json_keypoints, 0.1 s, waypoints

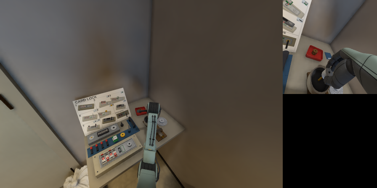R 701 -140 991, 12 -3 -99, 97 -22 12, 25, tips 19 33 149, 31 78 149, 8 77 149, -13 52 68. Base. Camera 119 -9 1591, 84 -8 -54, -10 -100 0
{"arm": {"points": [686.8, -136.5, 1110.4, 679.3, -135.3, 988.5, 722.7, -145.2, 994.0], "thumb": [19.4, 33.2, 148.5], "index": [31.0, 77.6, 149.5], "middle": [8.5, 76.9, 149.4], "ring": [-13.3, 52.0, 67.6]}, "base": [0.0, 0.0, 0.000]}

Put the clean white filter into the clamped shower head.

{"arm": {"points": [686.5, -137.6, 1101.6, 686.7, -137.1, 980.7, 715.6, -143.7, 984.4], "thumb": [20.3, 44.5, 145.7], "index": [30.1, 71.9, 147.9], "middle": [7.4, 72.4, 147.6], "ring": [-13.3, 51.4, 67.5]}, "base": [0.6, 0.0, 0.001]}
